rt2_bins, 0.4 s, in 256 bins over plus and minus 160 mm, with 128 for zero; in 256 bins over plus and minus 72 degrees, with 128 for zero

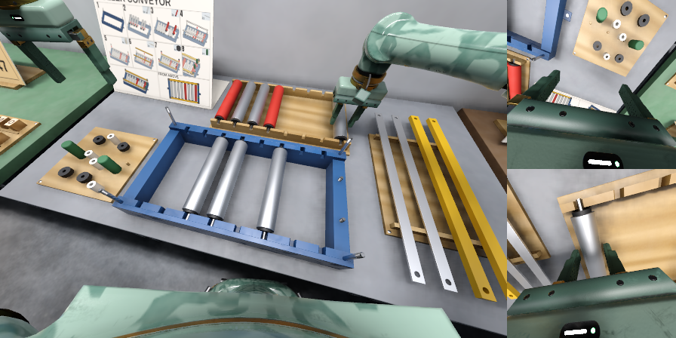R 625 -248 41, -1 0 -100, 18 98 0, 43. L 557 397 196, 0 0 -100, 1 100 0, 110. Base. Head 3 57. Camera 206 4 399, 54 3 -84, 5 -100 0

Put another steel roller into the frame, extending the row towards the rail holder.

0 133 127 117 128 128 128 155 128 128 128 128 128 128 0 128 128 128 128 128
